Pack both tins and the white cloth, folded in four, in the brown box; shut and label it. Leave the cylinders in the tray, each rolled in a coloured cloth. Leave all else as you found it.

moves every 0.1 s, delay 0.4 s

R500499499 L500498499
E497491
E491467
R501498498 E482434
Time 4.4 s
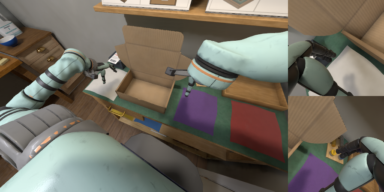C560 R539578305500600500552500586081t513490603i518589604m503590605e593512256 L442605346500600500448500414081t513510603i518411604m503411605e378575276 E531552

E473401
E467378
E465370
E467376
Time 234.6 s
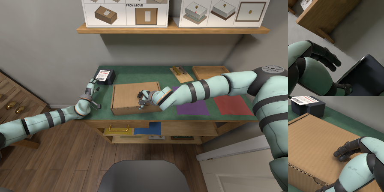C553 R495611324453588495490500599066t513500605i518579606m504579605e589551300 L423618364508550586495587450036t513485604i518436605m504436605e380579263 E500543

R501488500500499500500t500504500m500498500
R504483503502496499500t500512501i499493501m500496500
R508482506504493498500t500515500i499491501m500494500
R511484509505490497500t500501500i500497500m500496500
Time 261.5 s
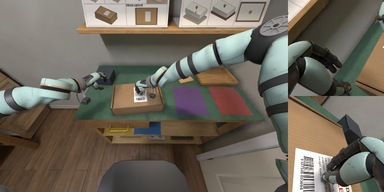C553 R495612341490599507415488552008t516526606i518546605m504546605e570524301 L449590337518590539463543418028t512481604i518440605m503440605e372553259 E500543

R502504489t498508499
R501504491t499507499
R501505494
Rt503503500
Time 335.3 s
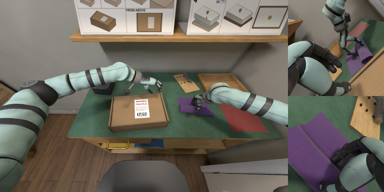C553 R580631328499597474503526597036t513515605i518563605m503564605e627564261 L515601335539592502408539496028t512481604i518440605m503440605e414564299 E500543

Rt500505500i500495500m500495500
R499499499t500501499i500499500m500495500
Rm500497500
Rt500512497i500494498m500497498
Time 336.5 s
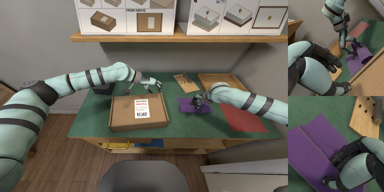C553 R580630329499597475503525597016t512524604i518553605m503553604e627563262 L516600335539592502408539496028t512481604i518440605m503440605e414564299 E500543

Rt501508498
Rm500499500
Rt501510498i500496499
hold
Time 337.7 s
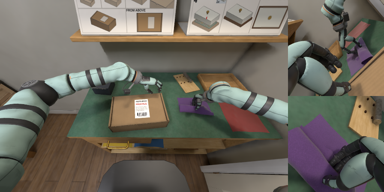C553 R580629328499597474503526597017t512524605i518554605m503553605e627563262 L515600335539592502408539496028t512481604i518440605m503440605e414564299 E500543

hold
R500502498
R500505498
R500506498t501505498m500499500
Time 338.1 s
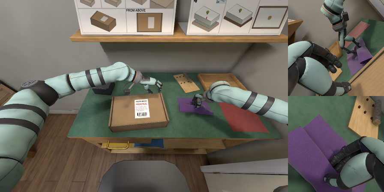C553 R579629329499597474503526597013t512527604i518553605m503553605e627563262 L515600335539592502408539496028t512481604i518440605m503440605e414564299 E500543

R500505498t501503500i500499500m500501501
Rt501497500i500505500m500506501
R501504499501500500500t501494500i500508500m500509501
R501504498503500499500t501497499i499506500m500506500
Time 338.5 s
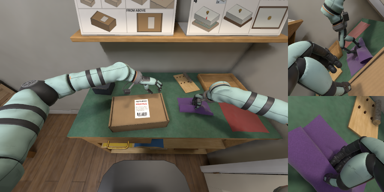C553 R580629329499597475503525597014t512526604i518553605m503552604e627563262 L516600335539592502408539496028t512481604i518440605m503440605e414564299 E500543

R500502497506500499500t501494499i499508500m500507500
R500501496507500499500t500497500i500503500m500503500
R500502495508500500500t500495500i500504500m500504500
R500503496508500500500t500497500
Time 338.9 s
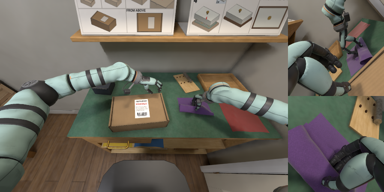C553 R580631328499597475503525597025t512520605i518558605m503558605e627564261 L515601335539592502408539496028t512481604i518440605m503440605e414564299 E500543

R500503497506500499500
R499503498505500499500
R499503498503500500500m500502500
R500503498501500500500t500500501
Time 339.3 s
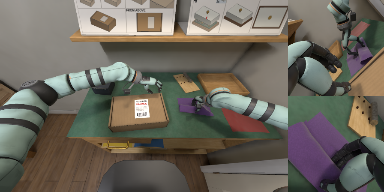C553 R580632327500599486503514599035t513515604i518563605m503563605e629565257 L515600335539592502408539496028t512481604i518440605m503440605e414564299 E500543

R500503499500500500500
hold
Rt500501500i501502501m501502501
hold
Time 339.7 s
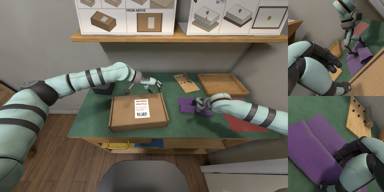C553 R580633327500600493503507600037t513514604i517563605m503563605e630566256 L515600335539592502408539496028t512481604i518440605m503440605e414564299 E500543

R500502498
R499500499
R499499499t500501500i500500501m500500501
R499498499m499499500
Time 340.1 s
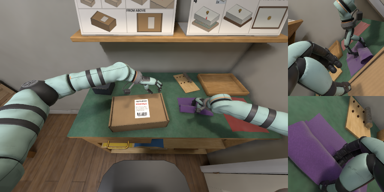C553 R580633327500600494503506600036t513514605i518563605m504564605e630566256 L515601335539592502408539496028t512481604i518440605m503440605e414564299 E500543

R499497499
Ri500500499
hold
Rt500503500i500493499m500497500
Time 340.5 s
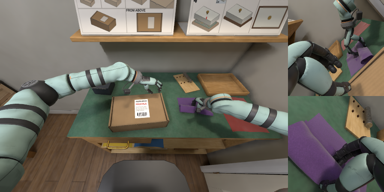C553 R580633327500600493503507600036t513515605i518563606m504564606e629565255 L515601335539592502408539496028t512481604i518440605m503440605e414564299 E500543

Rt500505500i500495500m500495500
Rt500505500m500495500
Rt500505500i500495500m500495500
Rt500505500i500495500m500495500
Rt500506500i500494500m500495500
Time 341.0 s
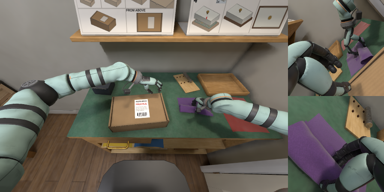C553 R580632327500600493503507600032t513516605i518560605m503562605e629565255 L515600335539592502408539496028t512481604i518440605m503440605e414564299 E500543

Rt500507500i500493500m500494500
Rt500503499i500492499m500494499
Ri499497499m500493499
Rm500492499
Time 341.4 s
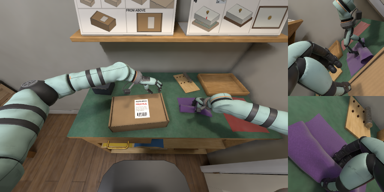C553 R580632327500600493503507600026t512518605i518557606m503557606e629565255 L515600335539592502408539496028t512481604i518440605m503440605e414564299 E500543

hold
Ri500498499m501497498
Rt501513497i500493498m501495497
Rt501520496i500489497m501493497
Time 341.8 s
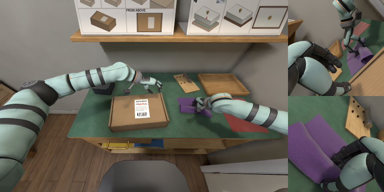C553 R580632327500600493503507600026t512516605i518554606m503554606e629565255 L515601335539592502408539496028t512481604i518440605m503440605e414564299 E500543

Rt502525493i499486495m500491496
hold
hold
hold
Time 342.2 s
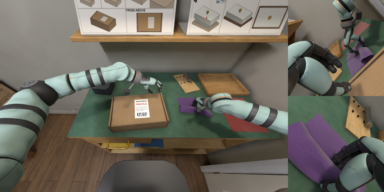C553 R580632327500600493503507600025t513516605i518554605m503553606e629565255 L515600335539592502408539496028t512481604i518440605m503440605e414564299 E500543

Rm501492497
hold
hold
hold
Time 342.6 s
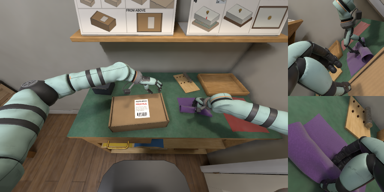C553 R580632327500600493503507600024t512516605i517553605m503552606e630565255 L515600335539592502408539496028t512481604i518440605m503440605e414564299 E500543

hold
hold
hold
hold
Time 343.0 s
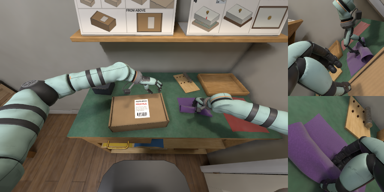C553 R580632327500600492503507600024t513516605i517553605m503552606e629565255 L515601335539592502408539496028t512481604i518440605m503440605e414564299 E500543

hold
hold
hold
hold
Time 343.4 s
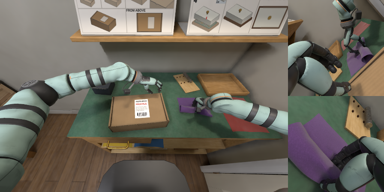C553 R580632327500600492503508600024t513516605i517553605m503552606e629565255 L515601335539592502408539496028t512481604i518440605m503440605e414564299 E500543

hold
hold
hold
hold
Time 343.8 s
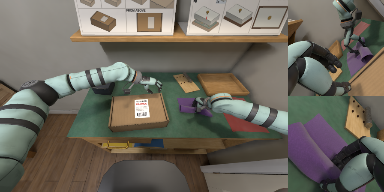C553 R580632327500600493503507600024t513516605i517553605m503552606e629565255 L515600335539592502408539496028t512481604i518440605m503440605e414564299 E500543

hold
hold
hold
hold
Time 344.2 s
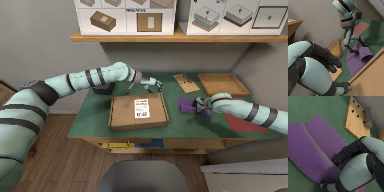C553 R580632327500600493503507600024t513516605i517553605m503552606e629565255 L515601335539592502408539496028t512481604i518440605m503440605e414564299 E500543

hold
hold
hold
hold
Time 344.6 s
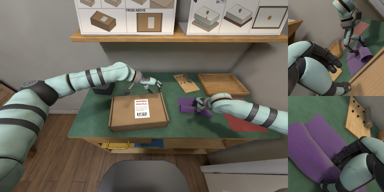C553 R580632327500600493503507600024t513516605i517553605m503552606e629565255 L515600335539592502408539496028t512481604i518440605m503440605e414564299 E500543

hold
hold
hold
hold
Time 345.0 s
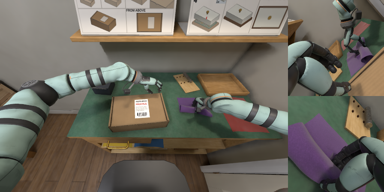C553 R580632327500600493503507600024t513516605i517553605m503552606e629565255 L515601335539592502408539496028t512481604i518440605m503440605e414564299 E500543

hold
hold
hold
hold
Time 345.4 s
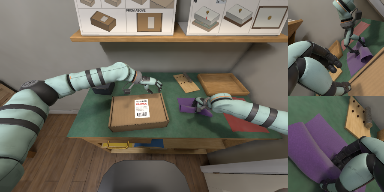C553 R580632327500600492503508600024t513516605i517553605m503552606e629565255 L515600335539592502408539496028t512481604i518440605m503440605e414564299 E500543

hold
hold
hold
hold
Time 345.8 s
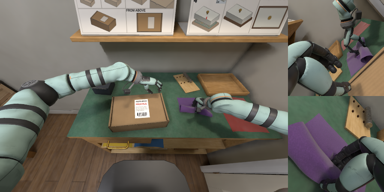C553 R580632327500600492503507600024t513516605i517553605m503552606e629565255 L515601335539592502408539496028t512481604i518440605m503440605e414564299 E500543

hold
hold
hold
hold
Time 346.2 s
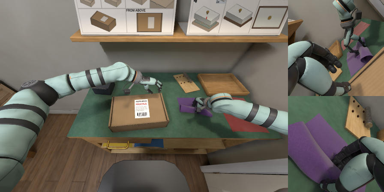C553 R580632327500600493503507600024t513516605i517553605m503552606e629565255 L515601335539592502408539496028t512481604i518440605m503440605e414564299 E500543

hold
hold
hold
hold
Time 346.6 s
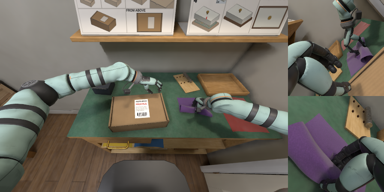C553 R580632327500600493503507600024t513516605i517553605m503552606e629565255 L515600335539592502408539496028t512481604i518440605m503440605e414564299 E500543

hold
hold
hold
hold
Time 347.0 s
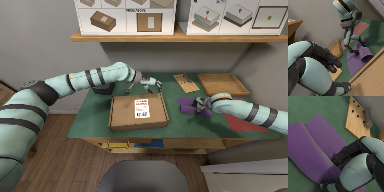C553 R580632327500600493503507600024t513515605i517553605m503552606e629565255 L515600335539592502408539496028t512481604i518440605m503440605e414564299 E500543

hold
hold
hold
hold
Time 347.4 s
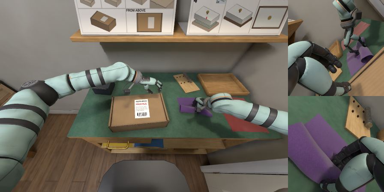C553 R580632327500600493503507600024t513516605i517553605m503552606e629565255 L515601335539592502408539496028t512481604i518440605m503440605e414564299 E500543

hold
hold
hold
hold
